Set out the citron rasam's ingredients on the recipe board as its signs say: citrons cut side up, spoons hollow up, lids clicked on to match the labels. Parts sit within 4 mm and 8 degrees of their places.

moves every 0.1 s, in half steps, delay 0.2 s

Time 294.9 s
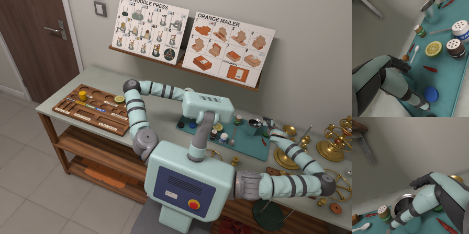C545 R641729477447549569579500561081t513491604i517585605m503587606e665700361 L551737491499600499421499438078t513506604i517416605m503416605e459684476

hold
L499498498
L515502497
L534508497
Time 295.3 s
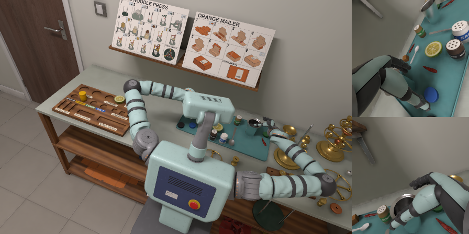C545 R641729477447549569579500561081t513491604i517585605m503587606e665700361 L551737491499600499421498438078t513506604i517416605m503416605e459684476

L555516497
L570520494
L579522493501498497500
L582522494
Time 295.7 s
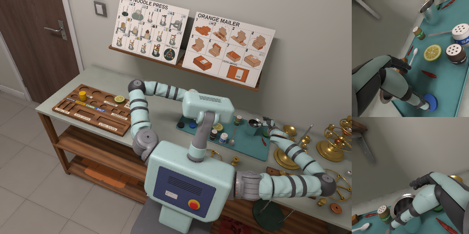C545 R641729477447549569579500561081t513491604i517585605m503587606e665700361 L563741490498600499421498438078t513506605i517416605m503415605e471686480

L579522493
L575520494502500496500
L559516495
L541512497
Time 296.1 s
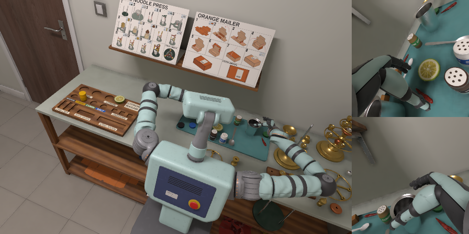C545 R641729477447549569579500561081t513491604i517585605m503587606e665700361 L581746490499600499422499438078t513506605i517416605m503415605e489691481

L521504498
hold
L498496497
hold
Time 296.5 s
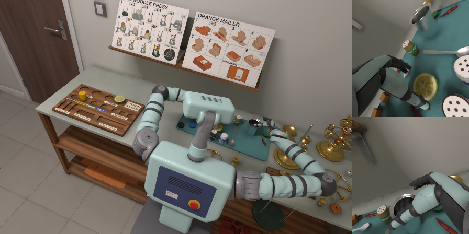C545 R641729477447549569579500561081t513491604i517585605m503587606e665700361 L587748489500600500422500438078t513506605i517416605m503415605e494693480

hold
hold
hold
L496496501
hold
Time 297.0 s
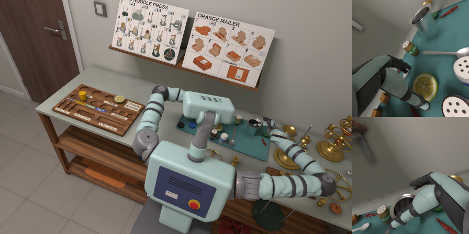C545 R641729477447549569579500561081t513491604i517585605m503587606e665700361 L587748489500600500422500438078t513506605i517416605m503415605e494693480

hold
hold
L499512498500498500500
L501530497
L499538498
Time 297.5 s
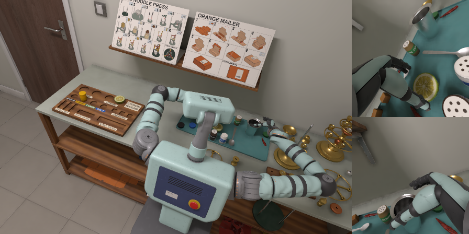C545 R641729477447549569579500561081t513491604i517585605m503587606e665700361 L587749489500600500422500437078t513506605i517416605m503415605e494693480

L497538499t500497500i500503500m500503500
L499532498t500495500i500506500m500505500
L498520497m500505500
L496508498t500496500i500505500m500505500
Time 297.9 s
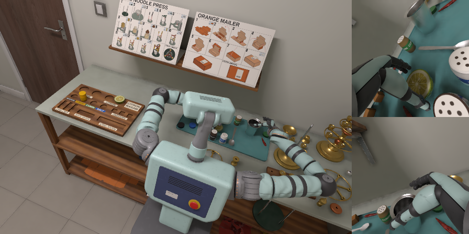C545 R641729477447549569579500561081t513491604i517585605m503587606e665700361 L587757489500600500422500437075t513505605i517417605m503417605e495699481

Lt500496500i500505500m500505500
Lt500496500i500506500m500505500
Lt500496500i500505500m500505500
Lt500496500i500501500m500505500
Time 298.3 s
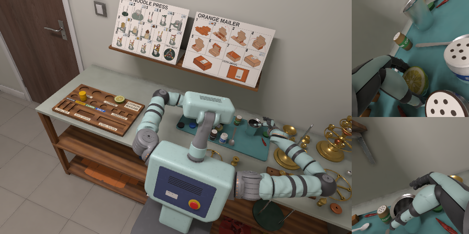C545 R641729477447549569579500561081t513491604i517585605m503587606e665700361 L587759489500600500422500437063t513499605i517424605m503423605e495700481

Lt500501500m500505500
Lm500505500
Lt500498500i500502500m500500501
Lt500491500i500505500m500501500
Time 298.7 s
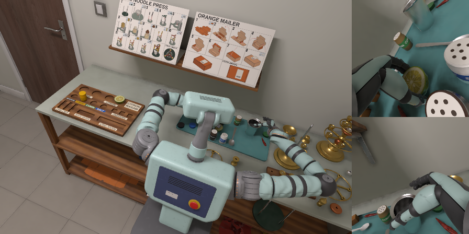C545 R641729477447549569579500561081t513491604i517585605m503587606e665700361 L587759489500600500422500437059t513499605i517426605m503429605e495700481

Lt500486500i500508500m500501499
Lt500486500i500508500m500503499
Lt500487500i500510500m500506499
R501500497 L499494498
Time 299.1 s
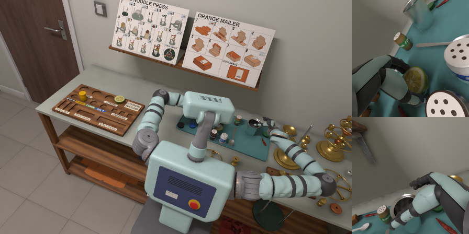C545 R641729477447549569579500561081t513491604i517585605m503587606e665700361 L587759489500600500422500437054t513494605i518427605m503428605e495700481

R513512494 L499478498i500510500e503482498
R525528491 L498456497e501468497
R534550490500498500500 L497432492501500502500e499462496
R534568490 L497414488501502502500e498456494
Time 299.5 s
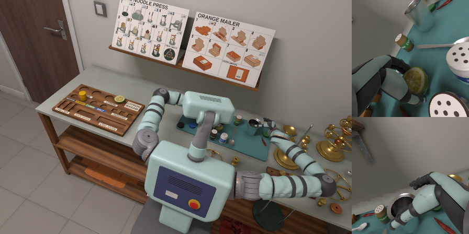C545 R645734476446549569579500561081t513491604i517585605m503587606e665701360 L587753489500600500422500437052t513494605i518429605m503430605e495696480

R522564493500498500500 L498410475e499448491
R508550495 L499420458500502500500
R501526497 L498442453
L496462457
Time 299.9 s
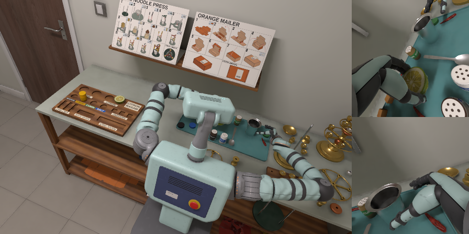C545 R650748475445548568578500563081t513491604i517585605m503587606e665709359 L587736482500600501421500438052t513494605i518429605m503430605e495684479

L497482473t502488499
hold
hold
hold
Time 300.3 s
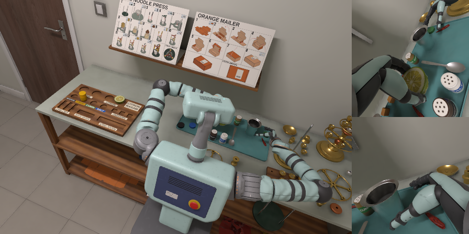C545 R650748475445549568578500563081t513491604i517585605m503587606e665710359 L587733478500600500421500438052t514494604i518429605m503430605e495681477

R498496497 L497496499500502500500
hold
R490500507
R478506524
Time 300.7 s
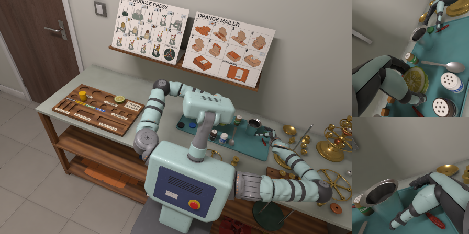C545 R650748475445549568578500562081t513491604i517585605m503587606e665710359 L587733478500600500421500439052t514494604i518429605m503430605e495681477

R470510539
R465514545
R466514539t500505501i500497500m500496500
R473508528i500497500
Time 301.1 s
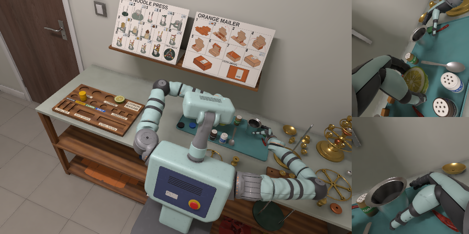C545 R644751483445549568578500563081t513491604i517585605m503587606e664716367 L587733478499600500421500439052t514494604i518429605m503430605e495681478

R483502514i500498500m500496500
R492498505t500499500i500502499m500496500
Rt500498500i501507498m500496500
Rm500496500
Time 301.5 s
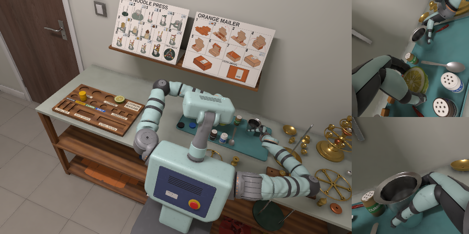C545 R641753487445549568578500562074t513494605i517580607m503582605e663720371 L587733478500600500421500439052t514494604i518429605m503430605e495681477

Rm500496499
Rm500495500
Ri500503499m500495500 Lt500488500i499509500
Rm500495500
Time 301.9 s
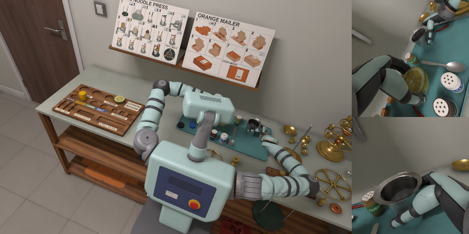C545 R641753487445549568578500562076t513492604i518584606m503578605e663720371 L587733478499600500421500439052t514494604i518429605m503430605e495681477

Rm500495500
Rm500495500
Rt500502500m500499500
Rt500514503i500495502m500497500
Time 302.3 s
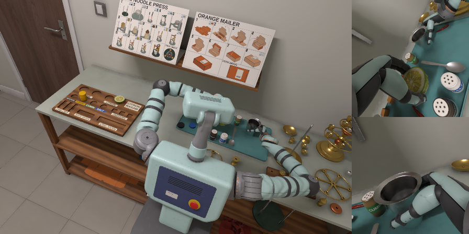C545 R641753487445549568578500562073t513492604i518585606m503572605e663720371 L587733478499600500421500439052t514494604i518429606m503430605e495681477

Rt500526503i499487503m500494499
Rt501533500i499480502m500490498
Rt501528499m500488498
Rm501485498
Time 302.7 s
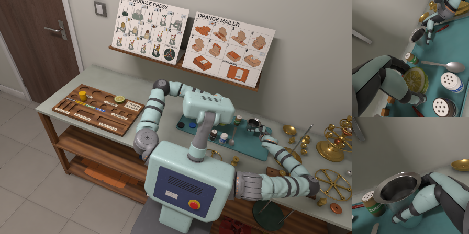C545 R641753487445549568578500562059t513503606i517576608m503573605e663720371 L587733478500600500421500439052t514494604i518429606m503430605e495681477

Rt500525499
Ri500489501
Ri500490501
hold
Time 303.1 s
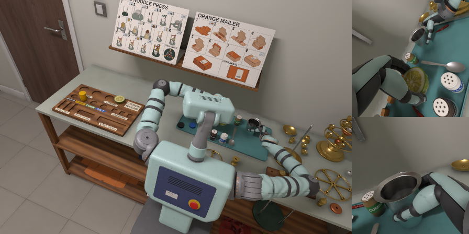C545 R641753487445549568578500562059t513502606i517575608m504573606e663720371 L587733478500600500421500439052t514494604i518429606m503430605e495681477

hold
hold
Lt499488499m501504499
hold
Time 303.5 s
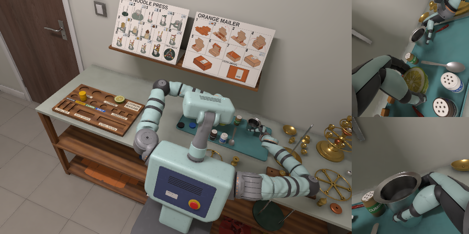C545 R641753487445549568578500562059t513502606i518576608m504573606e663720371 L587733478499600500421500439052t513494604i518429606m503430605e495681477

hold
Rt500513501i500494501m500493499
Rt501500500i500499500m500499500
Rt500499500i500501500m500501500
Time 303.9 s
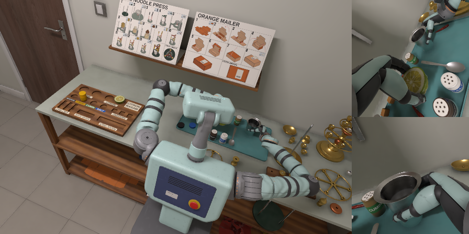C545 R641753487445549568578500562060t513501606i518576608m504573606e663720371 L587733478500600500421500439052t512494604i518429606m504430605e495681477

Rt500499500i500501500m500502500
Ri500502499m500503500
Rt501500500m500504500 Lt501488500i499508499m500504500
Rt501499500m500504500
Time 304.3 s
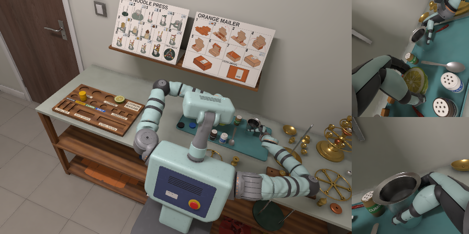C545 R641753487445548568578500562065t512498606i518577607m504574606e663720371 L587733478500600500421500439052t512494604i518429606m504430605e495681477

Ri500502500
Rm500502500
Ri500503499
Ri500501500
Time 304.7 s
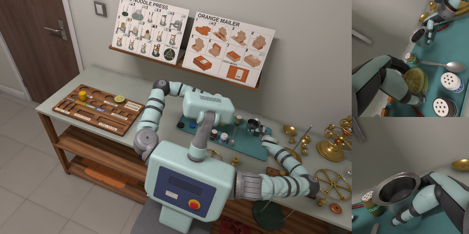C545 R641753487445549568578500562069t513496605i518578607m504578606e663720371 L587733478500600500421500439052t513494604i517429605m504430605e495681477

hold
Rt500501500i500499500
Ri500497500
hold
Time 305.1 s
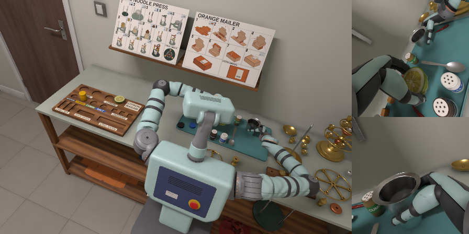C545 R641753487445549568578500562069t513497605i518578607m504578606e663720371 L587733478500600500421500439052t513494604i517429605m504430605e495681477

Ri500499500
Lt502488500
hold
hold
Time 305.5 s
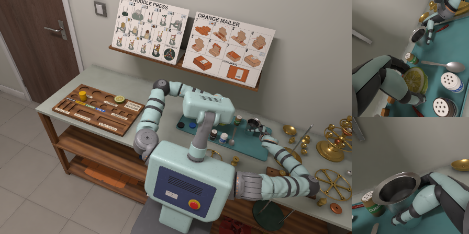C545 R641753487445549568578500562068t513497605i518577607m504578606e663720371 L587733478499600500421500439052t513494604i517429605m504430605e495681477

hold
R502492492
R512486478
R523482466t500497500i500504500m500505500
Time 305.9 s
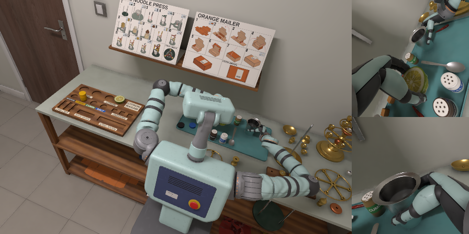C545 R642752486445548568578500563068t513497605i518577607m504578606e663720371 L587733478500600500421500439052t514494605i517429605m504430605e495681477

R529482460i500507499m500509500
R529480460t500496499i500508498
R526482464t500497499i500506498
R517486475t500497499i500504499
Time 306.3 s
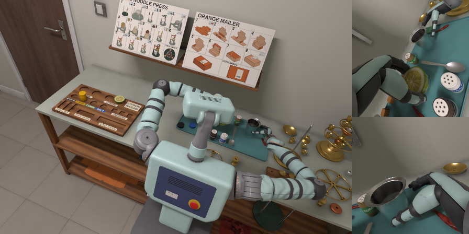C545 R647749479445548568578500562077t513495605i518583606m503586606e665713362 L587733478500600500421500439052t514494605i517429605m504430605e495681477

R506492487
Lt499488500m500504499
Rt500499500
hold
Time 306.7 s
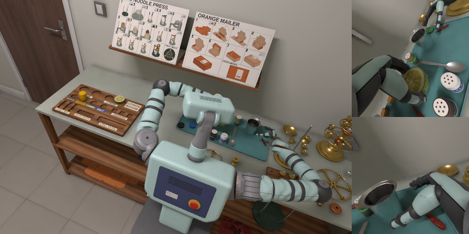C545 R650748475445549568578500562081t513492604i518586605m503587606e665710359 L587733478500600500421500439052t514494605i517429605m504430605e495681477

R491500508
R476506525e499520534
R466512539
R459516546
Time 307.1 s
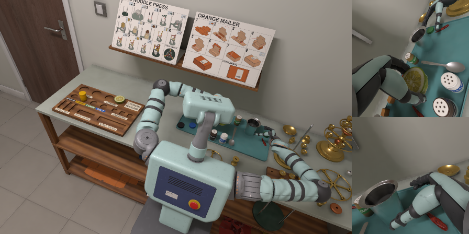C545 R647749479445548568578500563081t513491604i518587605m503587606e665712362 L587733478499600500421500439052t513494605i517429605m504430605e495681477

R461516542t500505501i500496501m500496500
R470510531
R483502518502500499500t500506500i500496500
R492498505t500505500i500497500m500496500
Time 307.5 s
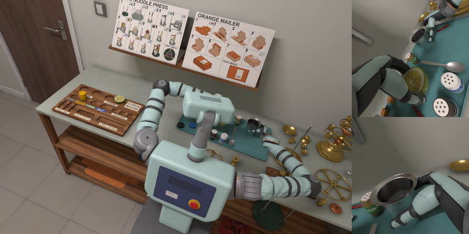C545 R641753487445549568578500563077t513495605i518584606m504584606e663720371 L587733478499600500421500439052t513494605i517429605m504430605e495681477

Rt500502500i500497500m500496500
Rt500498500i500497500m500496500
Ri500497500m500496500
Ri500497500m500496500
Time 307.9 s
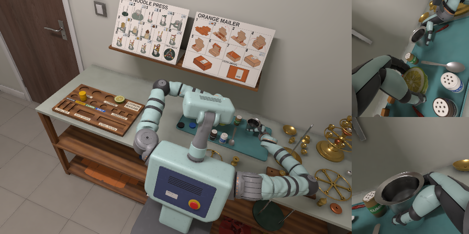C545 R640753488445548568578500563070t513497605i518580606m504580606e663721372 L587733478500600500421500439052t513494605i517429605m504430605e495681477

Ri500497500m500496500
Rm500495500
Ri500497500m500495500
Rm500495500
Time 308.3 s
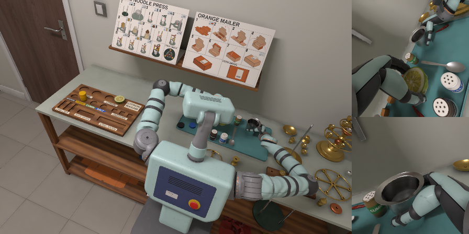C545 R640753488445548568578500563067t513495604i518576606m504574606e663721372 L587733478499600500421500439052t513494605i517429605m504430605e495681477

Ri500497500m500495500
Rm500500499
Ri500497499
hold
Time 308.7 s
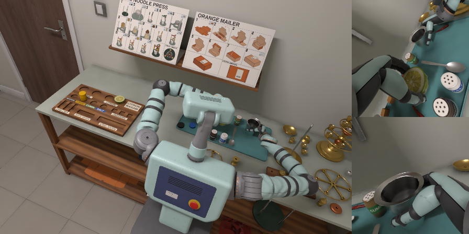C545 R640753488445548568578500563064t513495604i518573606m504571606e663721372 L587733478499600500421500439052t513494605i517429605m504430605e495681477

Ri500497500
Rt500506501i500497500m500498500
Rt500519502i500489500m500494500
Rt501530500i500483498m500490499
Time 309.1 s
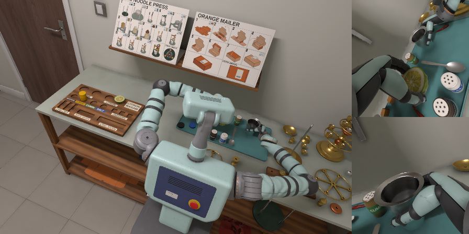C545 R640753488445548568578500563063t513496605i518571605m504572605e663721372 L587733478499600500421500439052t513494605i517429605m504430605e495681477

Rt501532499i500480497m500490499
Rt502531498i499479496m500489498
hold
Rt502529498
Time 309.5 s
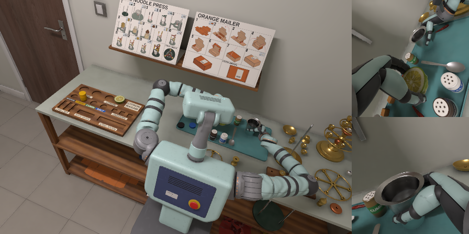C545 R640753488445548568578500563058t513500605i518571605m504571605e663721372 L587733478499600500421500439052t513494605i517429605m504430605e495681477

hold
hold
R499482498
R496466498
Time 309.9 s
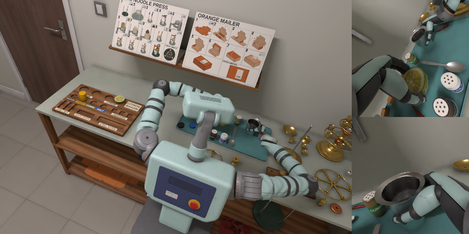C545 R640753488445548568578500563058t513500605i517570605m503570605e663721372 L587733478500600500421500439052t513494605i517429605m504430605e495681477

R490450492500496500500
R484438487500492500500
R478432481500488500500
R473430477500484500500e505434489
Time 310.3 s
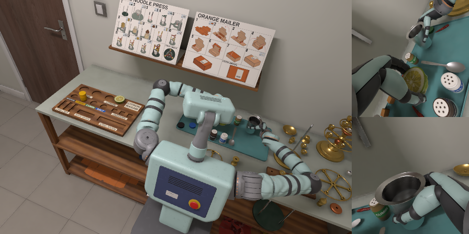C545 R638742486443548566575500566058t513500605i517570605m503570605e664714371 L587733478499600500421500439052t513494605i517429605m504430605e495681477

R469430475500482500500e501430490 Lt501488500i500508500
R468430473500482500500e498438487
R471430474500482500500
R472440475498484501500
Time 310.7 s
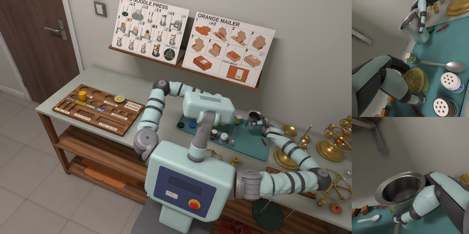C545 R632727481435548558566500575058t513500605i517570605m503570605e665699367 L587733478499600500421500439052t513494605i517429605m504430605e495681477

R476448482500488500500
R480462487500492500500
R487478492
hold
